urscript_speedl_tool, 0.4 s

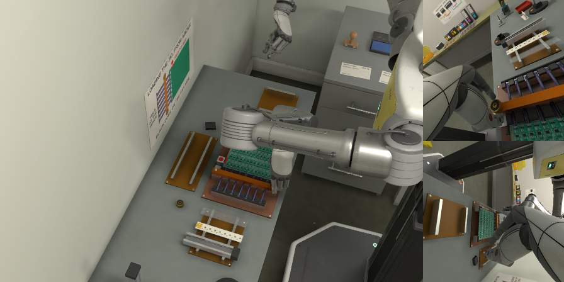R 227 1254 1464, -58 76 -27, 43 0 -90, 3, tips 16 37 135, 17 65 136, 7 47 80, -11 43 71. L 226 1398 976, 0 100 0, 5 0 100, 20, tips 14 -25 134, 16 -76 135, 7 -47 80, -11 -44 71. Base. Camera 1465, 1 77 64, 100 -1 0

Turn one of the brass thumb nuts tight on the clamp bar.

speedl(in_tool([0.000, 0.000, 0.000, 0.00, 0.00, 0.00]), a=5) # right
rq_move(247) # right
set_thumb([0.000, 0.000, 0.000]) # right
set_index([0.000, 0.000, 0.000]) # right
set_middle([0.000, 0.000, 0.000]) # right
set_ring([0.000, 0.000, 0.000]) # right
speedl(in_tool([0.000, 0.000, 0.002, 0.00, 0.00, 0.02]), a=5) # left
rq_move(230) # left
set_thumb([0.003, -0.016, 0.000]) # left
set_index([0.001, 0.017, 0.000]) # left
set_middle([0.000, 0.000, 0.000]) # left
set_ring([0.000, 0.000, 0.000]) # left
set_base([0.000, 0.000, 0.000])
